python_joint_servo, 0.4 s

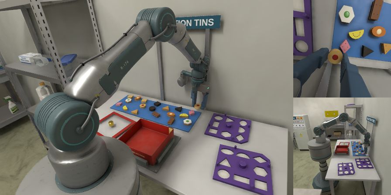R joints 23 59 73 6 48 -7, 660 -240 59, 2 8 -100, 33 94 8, 39. Torso joints 231. Base. Camera -234 -356 611, 80 37 -48, 36 -93 -11
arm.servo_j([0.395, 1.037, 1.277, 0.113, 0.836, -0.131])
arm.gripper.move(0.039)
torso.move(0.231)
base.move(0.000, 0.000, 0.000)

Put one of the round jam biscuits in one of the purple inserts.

arm.servo_j([0.406, 1.038, 1.269, 0.114, 0.847, -0.154])
arm.gripper.move(0.035)
